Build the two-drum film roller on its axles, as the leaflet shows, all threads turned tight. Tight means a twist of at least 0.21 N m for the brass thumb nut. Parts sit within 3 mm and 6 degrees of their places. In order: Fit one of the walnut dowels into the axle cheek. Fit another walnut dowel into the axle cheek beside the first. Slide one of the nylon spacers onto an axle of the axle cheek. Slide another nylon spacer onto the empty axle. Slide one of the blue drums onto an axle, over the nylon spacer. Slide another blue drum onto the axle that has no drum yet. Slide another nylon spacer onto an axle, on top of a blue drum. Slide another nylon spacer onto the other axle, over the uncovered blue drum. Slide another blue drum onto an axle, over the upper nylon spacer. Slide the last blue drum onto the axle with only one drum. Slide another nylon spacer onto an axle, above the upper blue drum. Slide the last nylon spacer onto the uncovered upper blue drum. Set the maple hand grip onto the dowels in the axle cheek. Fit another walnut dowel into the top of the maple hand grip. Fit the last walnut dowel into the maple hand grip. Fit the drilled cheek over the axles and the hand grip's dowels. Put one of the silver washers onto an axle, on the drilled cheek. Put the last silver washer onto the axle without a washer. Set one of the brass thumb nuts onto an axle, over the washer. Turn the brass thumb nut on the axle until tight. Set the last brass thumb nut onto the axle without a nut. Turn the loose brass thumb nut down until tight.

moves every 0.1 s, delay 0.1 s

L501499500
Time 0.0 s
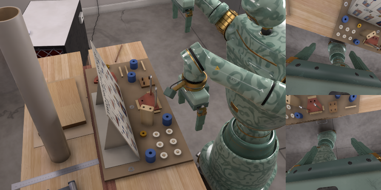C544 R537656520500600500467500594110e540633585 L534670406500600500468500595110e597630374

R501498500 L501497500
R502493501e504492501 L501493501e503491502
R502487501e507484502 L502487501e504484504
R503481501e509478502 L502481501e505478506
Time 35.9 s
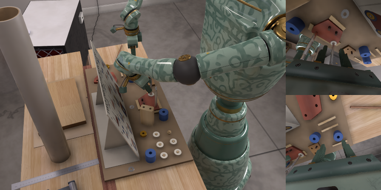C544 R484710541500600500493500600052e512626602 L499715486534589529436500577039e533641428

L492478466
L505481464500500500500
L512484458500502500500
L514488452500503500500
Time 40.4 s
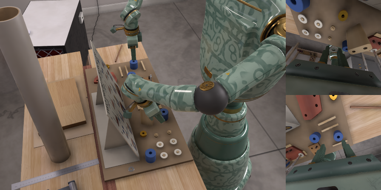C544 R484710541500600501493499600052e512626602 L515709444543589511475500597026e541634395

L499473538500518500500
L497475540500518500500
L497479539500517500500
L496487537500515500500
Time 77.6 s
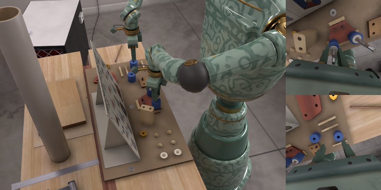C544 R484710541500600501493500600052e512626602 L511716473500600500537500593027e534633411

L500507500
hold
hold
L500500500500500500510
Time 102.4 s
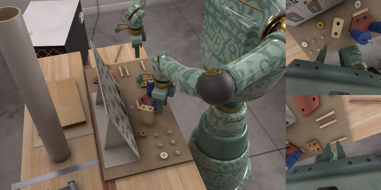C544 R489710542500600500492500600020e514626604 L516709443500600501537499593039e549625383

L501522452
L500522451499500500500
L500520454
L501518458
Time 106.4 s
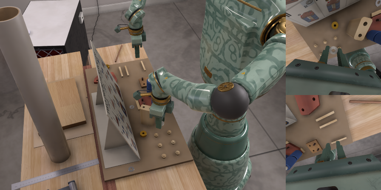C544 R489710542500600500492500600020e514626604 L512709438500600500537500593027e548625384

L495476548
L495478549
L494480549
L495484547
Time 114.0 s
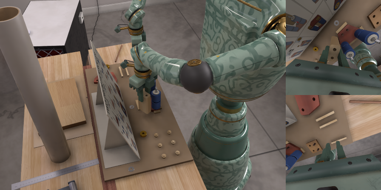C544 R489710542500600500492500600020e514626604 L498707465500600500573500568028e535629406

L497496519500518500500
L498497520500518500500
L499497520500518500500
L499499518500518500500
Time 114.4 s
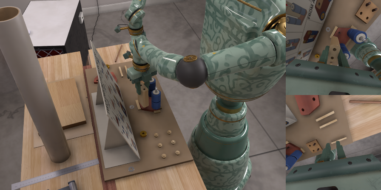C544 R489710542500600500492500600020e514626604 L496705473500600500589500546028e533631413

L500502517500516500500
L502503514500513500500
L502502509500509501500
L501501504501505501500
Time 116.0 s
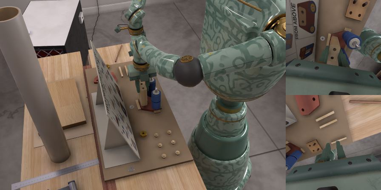C544 R489710542500600500492500600020e514626604 L496712480500600500597500523028e533637421

L500505500
L501503500
hold
hold
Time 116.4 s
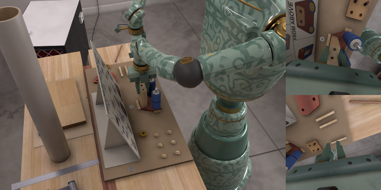C544 R489710542500600500492500600020e514626604 L496713480499600500597501523028e533638421

hold
L500501500500500500510
hold
hold
hold
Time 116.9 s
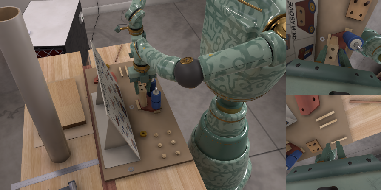C544 R489710542500600500492500600020e514626604 L496713480499600500597501523038e533638421

R501501497 L501498500
R503503491 L501492500
R505507481 L501484499
R508512468 L501476498
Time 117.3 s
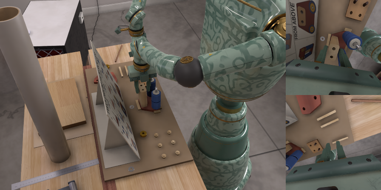C544 R490712538500600500492500600020e511627601 L496710480499600500597501523038e532636420

R511516459 L502477491501500500494
R511517457 L503485479502500500500
R510514463 L504493467503500500500
R508510475 L505499456504500500500
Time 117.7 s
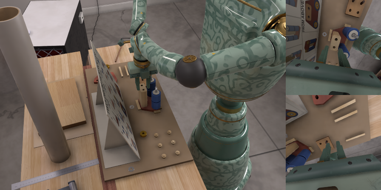C544 R493718523500600500492500600020e503632590 L497703474499600502597501523032e533632414

R505505487 L505504450505500501500
R502501495 L505508448505499501500
L504509448505499501500
R500500500 L504510448505499501500
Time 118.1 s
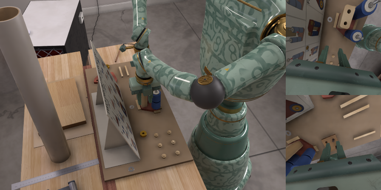C544 R495720518500600500493500600020e500635584 L499706451497599510597500524032e545635390

L504511448505499501500e531506464
L504511448505499501500
L504510448505499501500
L504510449505499501500
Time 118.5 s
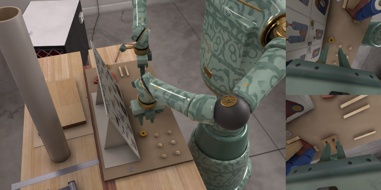C544 R495720518500600500492500600020e500635584 L500710429495598518597500525032e558638376

L503511448505499501500
L501512448505499501500
L494514453505500502500
L485517458506501502500
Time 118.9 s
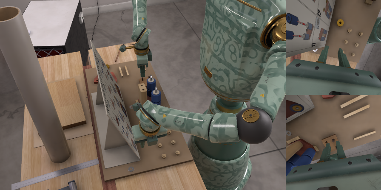C544 R495720518500600500492500600020e500635584 L499716407494597525597500526032e568641370

L476518468506501502500
L468518481506502502500
L469515492504502502500
L477511499502502501500
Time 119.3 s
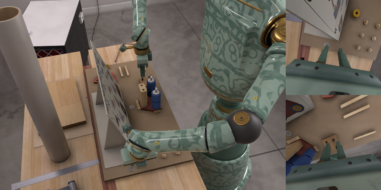C544 R495720518500600500492500600020e500635584 L489722398493594533597499524032e563647375

L487505501501501501500
L495502502
hold
hold
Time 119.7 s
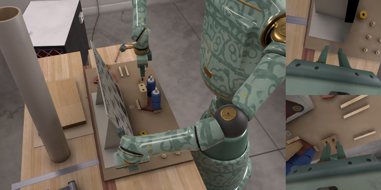C544 R495720518500600500492500600020e500635584 L484725398492593535597499523032e557650382

L500499500
R500502500
R500505500
R500510501
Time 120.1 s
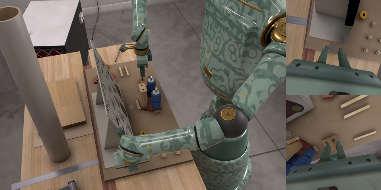C544 R495721518500600500492500600020e500635584 L484725398492593535597500523032e557649382

R500514501
R500514500
R500511500
R500507500
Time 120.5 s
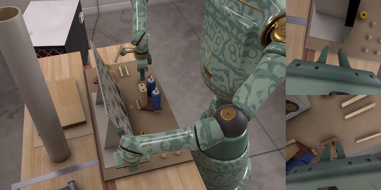C544 R494727518500600500493500600020e500638582 L484725398492593535597500523032e557649382

hold
hold
R501500501500500500480
hold
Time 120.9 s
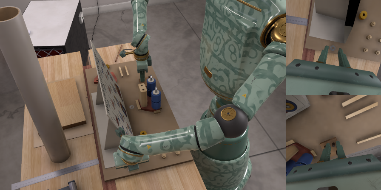C544 R494727518500600500493500600008e500639582 L484725398492593535597500523032e557649382

hold
hold
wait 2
R500499500
R500494500
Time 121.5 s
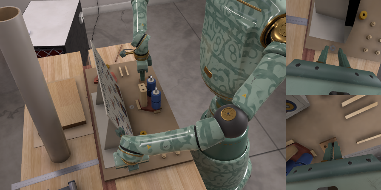C544 R494727518500600500493500600007e500639582 L484725398492593535597500523032e557649382

R500487499
R501478494
R501471487
R501466476
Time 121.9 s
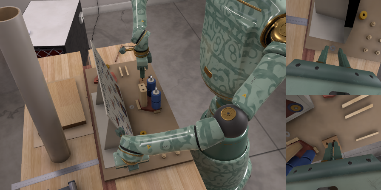C544 R494721517500600500493500600007e500636582 L484725398492593535597500523032e557649382

R501464466
R502466460
R502468458
R502471456
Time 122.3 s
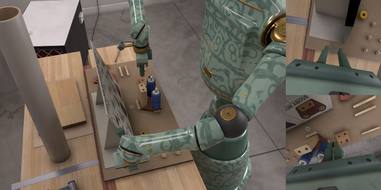C544 R495706502500600500492500600007e495630573 L484725398492593535597500523032e557649382

R502476454
R502486455
R502496459
R501501469
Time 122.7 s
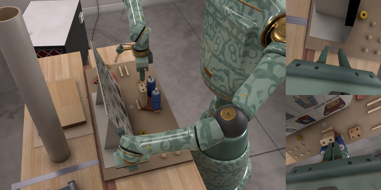C544 R495698481500600501493499600007e491627551 L484725398492593535597500523032e557649382

R501502482
R501501493
R501501498
hold
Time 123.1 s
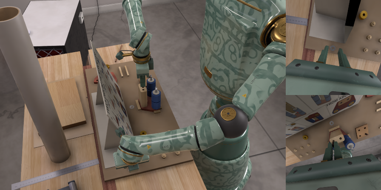C544 R496699476500600500493500600007e491627546 L484725398492593535597500523032e557649382

hold
R501501501499500501500
R502502501499500502500
R502504501
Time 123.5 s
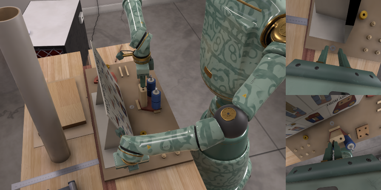C544 R496699476499600499492501600007e491628547 L484725398492593535597500523032e557649382

R501505501
R500507500
R500507500
R501507500
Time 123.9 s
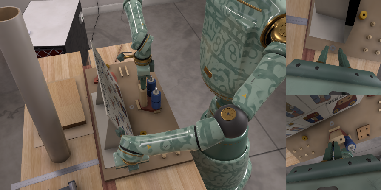C544 R496702476498600499493500600007e491629546 L484725398492593535597500523032e557649382

R501507500
R501507500
R500506500
hold
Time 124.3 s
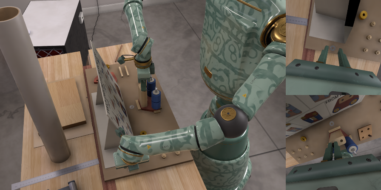C544 R496705476498600499493501600007e491631546 L484725398492593535597500523032e557649382

hold
hold
R501500501500500500510
hold
hold
